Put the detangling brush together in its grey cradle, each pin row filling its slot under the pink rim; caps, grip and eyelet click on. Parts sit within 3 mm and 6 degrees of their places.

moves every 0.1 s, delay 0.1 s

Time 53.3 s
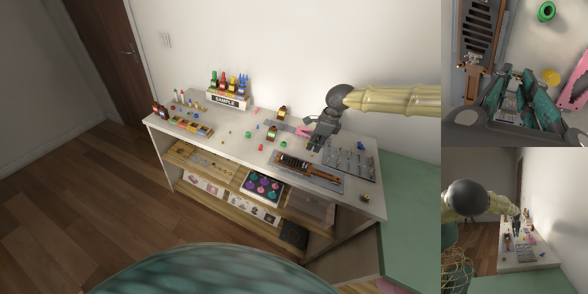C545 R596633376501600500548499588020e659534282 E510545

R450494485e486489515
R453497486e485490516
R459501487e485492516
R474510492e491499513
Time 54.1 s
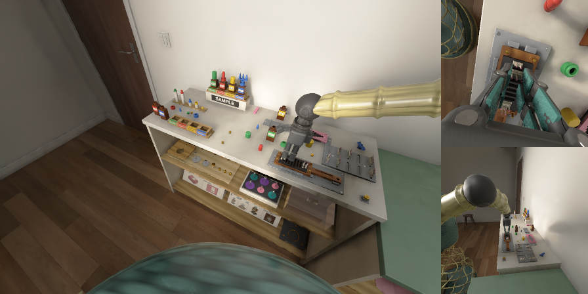C545 R570638368500600500548500587020e650529293 E510545

hold
hold
hold
R501501500
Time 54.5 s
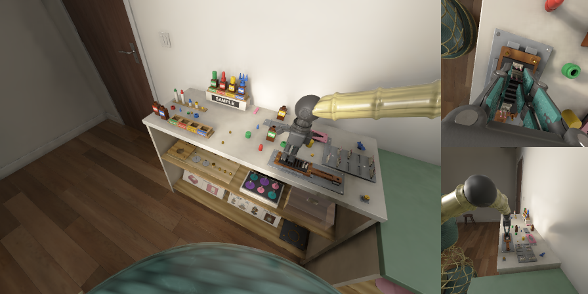C545 R570639368500600500548500588020e650529294 E510545

hold
R500502500
hold
R499503500
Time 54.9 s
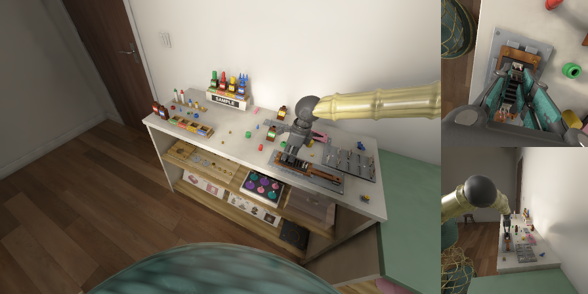C545 R571640368500600500548500588020e650529294 E510545

R499503500
hold
hold
hold
R500503500
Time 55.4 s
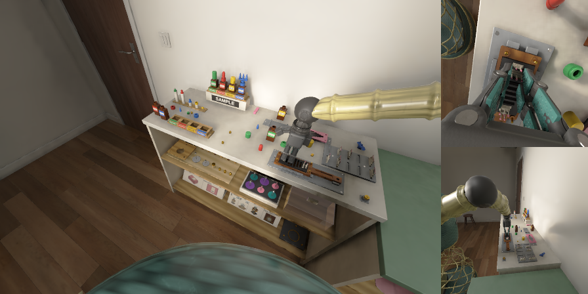C545 R571640368500600500548500588020e650530294 E510545

R500506500
R500505500
R500502500500499500510
R499501499
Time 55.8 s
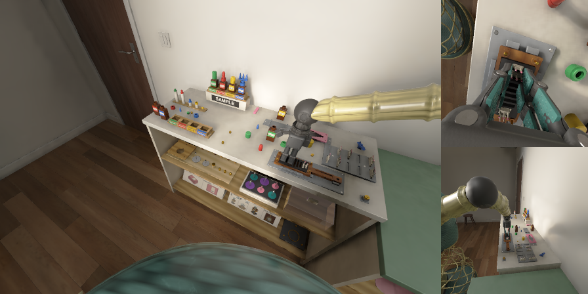C545 R571642368500600500548500588020e649530295 E510545

hold
hold
R500499500
R500495500e502501498
R500489500e502499496
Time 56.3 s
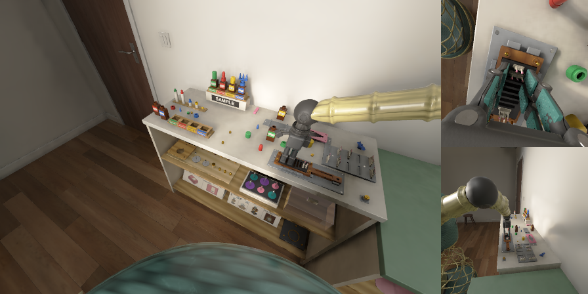C545 R571643368500600500548500588030e649530295 E510545

R499480500e501493493
R502473500500501500505e503490489
R517478501e510496483
R535489503500500500512e517504477
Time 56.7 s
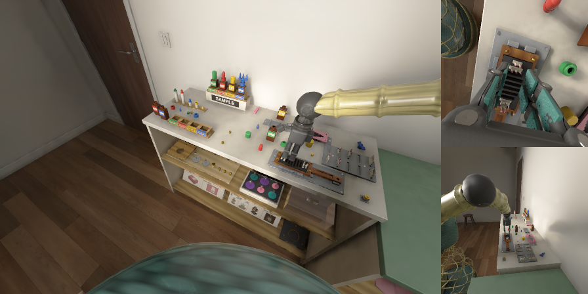C545 R571634368500600500548500588032e651528292 E510545

R545498504e520510475
R548502505500500500506e520512476
R548503505e518513478
R547503505e516512479
